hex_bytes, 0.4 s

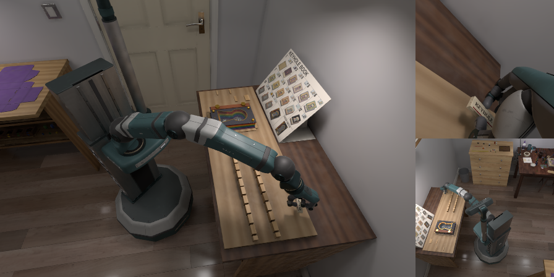R 326 749 280, -3 98 -20, 99 0 -17, 7, tips 17 28 106, 19 58 108, 7 44 66. Base. Camera 811, -1 77 63, 100 2 0

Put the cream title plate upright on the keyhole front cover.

B416FF6C67CA83473CF508028118077FC7F3800800800800800800800
